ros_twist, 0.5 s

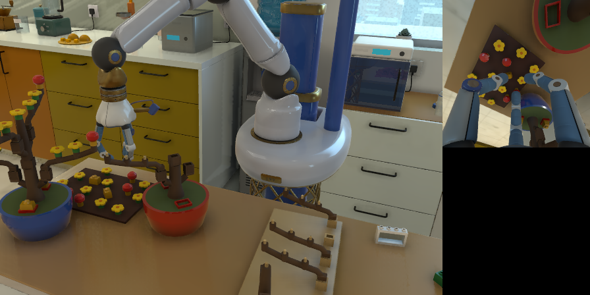R 462 -288 139, -1 1 -100, 99 11 -1, 33, tips 0 -24 146, 21 12 146, -22 12 146. Base. Camera 1198 289 585, -84 -35 -42, -39 92 1

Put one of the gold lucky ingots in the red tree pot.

twist: {linear: {x: 0.009, y: -0.092, z: -0.126}, angular: {x: -0.01, y: -0.03, z: -0.53}}
gripper: {position: 0.033}
thumb: {thumb_x: 0.000, thumb_y: 0.000, thumb_z: 0.000}
index: {index_x: 0.000, index_y: 0.000, index_z: 0.000}
middle: {middle_x: 0.000, middle_y: 0.000, middle_z: 0.000}
cmd_vel: {linear: {x: 0.000, y: 0.000}, angular: {z: 0.000}}
